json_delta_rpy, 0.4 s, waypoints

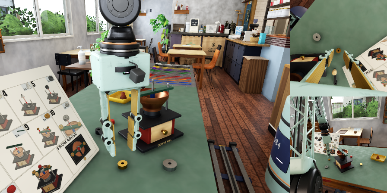R 643 232 81, 0 0 -100, 79 62 0, 45. Camera 503 674 380, 17 -93 -34, -98 -19 2

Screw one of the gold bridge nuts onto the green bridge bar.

{"arm": {"position": {"x": -0.9, "y": 0.0, "z": -53.9}}}
